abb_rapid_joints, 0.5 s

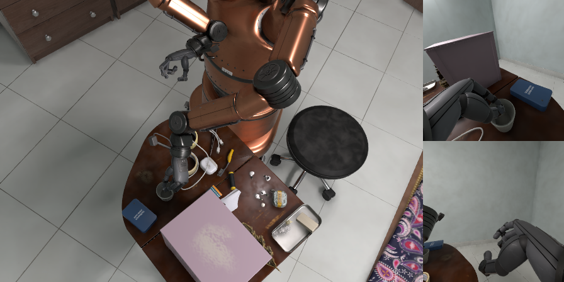R joints 3 76 27 138 14 -113 11, 418 30 183, 67 48 -57, 72 -60 35, 18, tips 13 18 90, 14 61 91, 5 36 62, -9 34 55. L joints 32 74 34 87 40 -65 -9, 635 264 66, 58 -12 -81, -21 -98 -1, 0, tips 13 -29 104, 14 -44 106, 6 -37 59, -8 -34 52. Torso joints 90. Camera 804 609 1111, -33 -32 -89, -75 66 4
T_ROB_R: MoveAbsJ [2.7,75.6,26.9,138.3,14.4,-112.7,11.1], vmax, fine, tool0;
T_ROB_R: g_MoveTo 17.9;
T_ROB_R: Set_thumb [13.3,18.0,90.3];
T_ROB_R: Set_index [13.8,60.6,91.5];
T_ROB_R: Set_middle [5.4,36.3,62.2];
T_ROB_R: Set_ring [-8.5,34.0,55.4];
T_ROB_L: MoveAbsJ [31.7,74.1,33.5,87.5,40.3,-64.9,-9.2], vmax, fine, tool0;
T_ROB_L: g_MoveTo 0.0;
T_ROB_L: Set_thumb [13.0,-29.2,104.1];
T_ROB_L: Set_index [13.8,-43.9,105.5];
T_ROB_L: Set_middle [5.6,-36.5,59.0];
T_ROB_L: Set_ring [-8.3,-33.8,52.2];
Set_torso [90.3];

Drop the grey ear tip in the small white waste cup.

T_ROB_R: g_MoveTo 18.3;
T_ROB_R: Set_thumb [13.2,17.1,90.1];
T_ROB_R: Set_index [13.8,61.3,91.0];
T_ROB_R: Set_middle [5.4,36.4,61.9];
T_ROB_R: Set_ring [-8.5,34.0,55.5];
T_ROB_L: MoveAbsJ [31.2,74.9,33.3,85.9,40.3,-64.4,-9.5], vmax, fine, tool0;
T_ROB_L: g_MoveTo 0.1;
T_ROB_L: Set_thumb [13.5,-32.4,103.3];
T_ROB_L: Set_index [13.7,-41.3,104.7];
T_ROB_L: Set_middle [5.6,-36.5,58.9];
T_ROB_L: Set_ring [-8.3,-33.8,52.1];
